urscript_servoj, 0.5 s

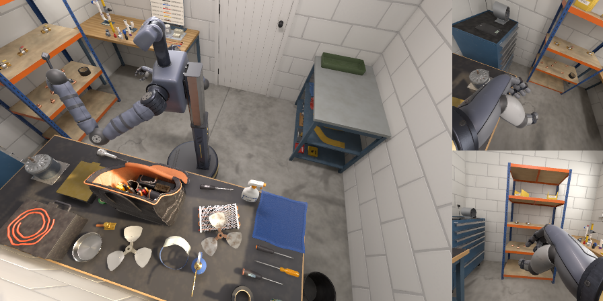R joints -37 13 23 136 51 -21 6, 410 -305 285, 73 36 -58, 69 -38 62, 18, tips 15 24 125, 15 70 125, 6 44 74, -10 40 66, -21 39 59. L joints 65 33 -25 105 62 -94 84, 587 129 538, 8 -76 -65, -93 -28 22, 49, tips 15 -15 124, 21 -79 125, 4 -79 126, -12 -80 122, -27 -82 109. Torso joints 758. Base. Camera -327 943 1250, -1 -54 -84, -100 -7 5
servoj([-0.6451, 0.2330, 0.4061, 2.3809, 0.8950, -0.3641, 0.1084]) # right
rq_move(207) # right
set_thumb([0.015, 0.024, 0.125]) # right
set_index([0.015, 0.070, 0.125]) # right
set_middle([0.006, 0.044, 0.074]) # right
set_ring([-0.010, 0.040, 0.066]) # right
set_little([-0.021, 0.039, 0.059]) # right
servoj([1.1335, 0.5733, -0.4376, 1.8299, 1.0823, -1.6343, 1.4647]) # left
rq_move(124) # left
set_thumb([0.015, -0.015, 0.124]) # left
set_index([0.021, -0.079, 0.125]) # left
set_middle([0.004, -0.079, 0.126]) # left
set_ring([-0.012, -0.080, 0.122]) # left
set_little([-0.027, -0.082, 0.109]) # left
set_torso([0.758])
set_base([0.000, 0.000, 0.0000])

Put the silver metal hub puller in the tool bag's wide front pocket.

servoj([-0.6456, 0.2308, 0.4053, 2.3830, 0.8931, -0.3646, 0.1080]) # right
set_index([0.015, 0.070, 0.126]) # right
set_little([-0.021, 0.039, 0.060]) # right
servoj([1.1313, 0.5761, -0.4352, 1.8320, 1.0839, -1.6341, 1.4640]) # left
set_index([0.021, -0.080, 0.125]) # left
set_ring([-0.012, -0.079, 0.122]) # left
set_base([0.000, 0.000, 0.0646])
